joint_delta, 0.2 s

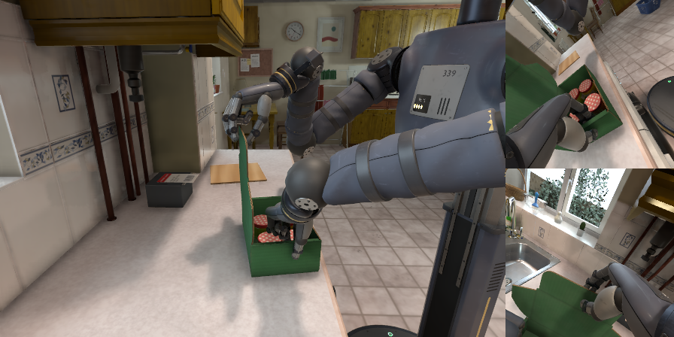R joints 47 12 -38 120 10 -100 55, 559 -36 1172, 31 24 -92, 95 -11 29, 15, tips 15 32 125, 24 62 126, 6 62 125, -10 40 66, -21 39 59. L joints 88 40 -113 94 -54 41 114, 485 92 966, -1 -5 -100, 10 99 -6, 4, tips 15 -37 124, 24 -55 125, 6 -56 125, -10 -40 63, -21 -40 56. Torso joints 800. Base. Camera 680 547 1305, -22 -92 -32, -97 24 -1

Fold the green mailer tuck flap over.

R500500499501499499500491t500505500i500494500m500495500r501500500l500500500 L501501500501500500501496t504471486i497517493m499513493r500500497l500500498 B500500500
